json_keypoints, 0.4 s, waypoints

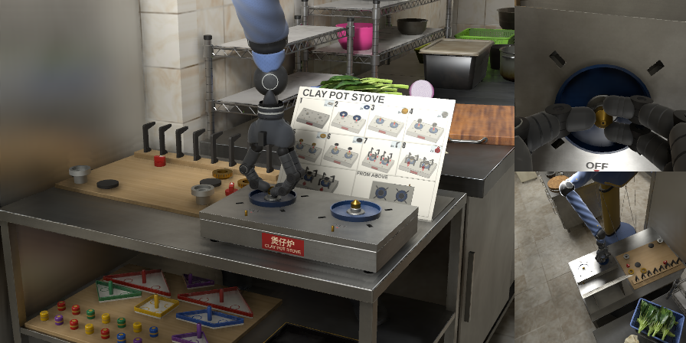R 411 -870 868, 0 0 -100, -44 -90 0, 7, tips 0 -16 158, 15 12 159, -15 15 160. Base. Camera -1323 -909 1450, 96 4 -29, 4 -100 -2
{"arm": {"points": [411.1, -869.9, 988.4, 416.6, -857.2, 868.4, 404.5, -881.8, 868.4], "thumb": [0.0, -16.3, 157.6], "index": [15.2, 11.9, 158.8], "middle": [-15.2, 15.2, 160.2]}, "base": [0.0, 0.0, 0.000]}

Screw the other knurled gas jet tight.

{"arm": {"points": [411.7, -872.3, 988.5, 420.4, -868.5, 868.5, 401.5, -875.1, 868.6], "thumb": [0.0, -6.7, 152.6], "index": [15.2, 6.4, 156.2], "middle": [-15.2, 3.6, 154.4]}}
